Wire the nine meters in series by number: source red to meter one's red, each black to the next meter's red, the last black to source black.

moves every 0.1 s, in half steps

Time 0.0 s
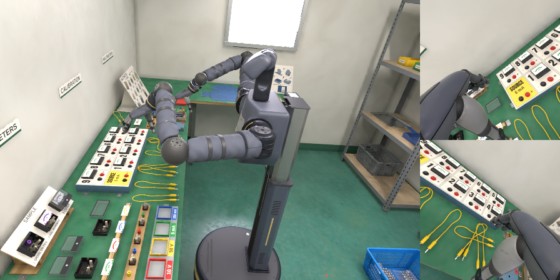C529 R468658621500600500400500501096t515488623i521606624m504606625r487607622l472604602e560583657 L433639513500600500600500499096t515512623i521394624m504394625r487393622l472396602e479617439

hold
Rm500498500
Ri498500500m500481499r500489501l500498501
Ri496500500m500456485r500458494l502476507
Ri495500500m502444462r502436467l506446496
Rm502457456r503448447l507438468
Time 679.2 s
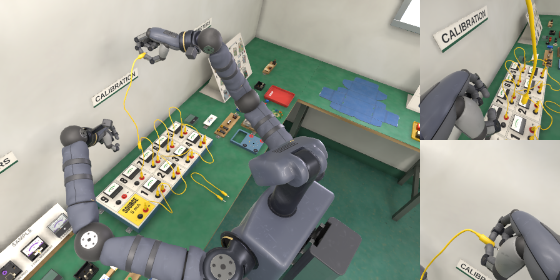C547 R456626449434575500427437526000t519536605i519556607m506545562r490543556l478542551e549671460 L433705427548587512524500403011t517471606i517434607m506456574r490460566l479461560e442686326

L525510506501500498500
L543518509503500500500
L555520512504500501500e498510479
Rt502517491 L558520512504500501500e497504483
L549514511504498501500
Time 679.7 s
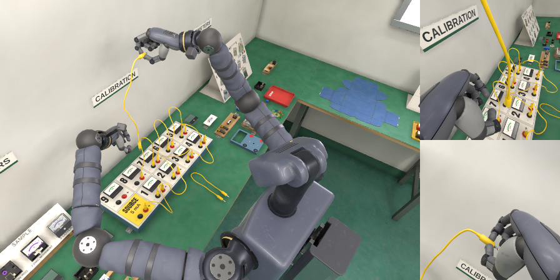C547 R456626449434575500427437526000t519536605i519556607m506545562r490543556l478542551e549671460 L443709429548586514524502403011t517471606i517434607m506456574r490460566l479461560e441688323

L540510509
L531508508
L523502506
L515502503
hold
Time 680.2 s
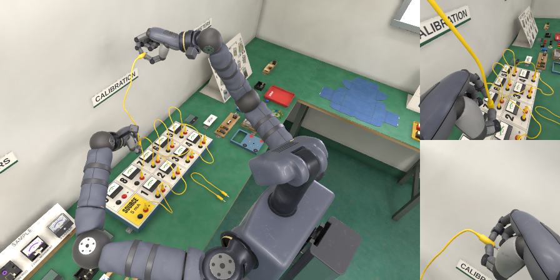C547 R456626449434575500427437526000t518536605i519556607m506545562r490543556l478542551e549671460 L451711431548586516525504403011t517471606i517434607m506456574r490460566l479461560e441689322

hold
hold
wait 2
Lt500496500i500504500
Lt500495500
Li501505500
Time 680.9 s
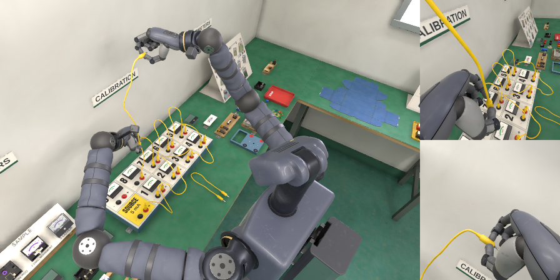C547 R456626449434575500427437526000t518536605i519556607m506545562r490543556l478542551e549671460 L452711431548586516525504403006t518468606i518437608m506456574r490460566l479461560e441689322

Li501505500
Li501505500
Lt500499500i500505500
Lt500498500i500505500
Lt501494496i501506496m500500499r500500499l500500499
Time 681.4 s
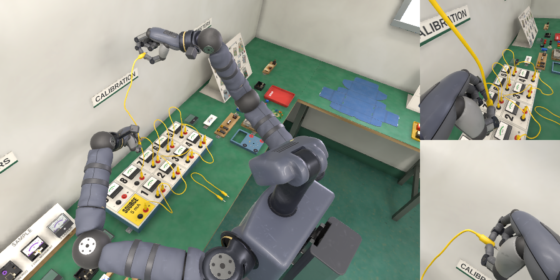C547 R456626449434575500427437526000t518536605i519556607m506545562r490543556l478542551e549671460 L452711431548586516525504403002t517466607i518443608m506456574r490460566l479461560e441689322

Lt502485491i503513491m500500497r500500497l500500497
Lt503479486i505518486
Lt502480487i504518487m500500497r500500497
Lt503478486i505520486m500500497r500500497l501499498
Lt502478486m500500497l501499498
